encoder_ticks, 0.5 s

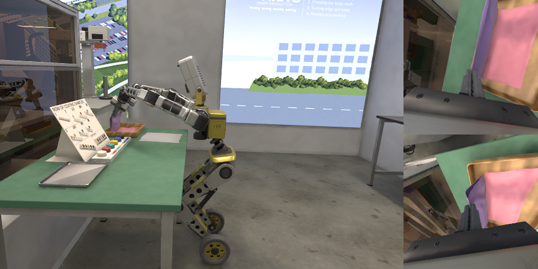R joints 114 46 -103 69 -70 65 -75, 624 -273 144, 49 30 -82, -86 -2 -52, 2. L joints 114 1 -104 55 103 -60 -39, 621 -66 146, 51 -29 -81, -85 -1 -53, 2. Torso joints 221. Base. Camera 101 1837 460, -4 -97 -22, -100 3 5
3349,2574,870,2835,1250,2793,1200,2,3347,2059,860,2674,3218,1361,1608,2,221,0,0,2048

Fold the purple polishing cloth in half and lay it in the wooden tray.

3329,2663,843,2993,1207,2740,1267,3,3344,2112,811,2856,3170,1426,1744,4,221,0,0,2048
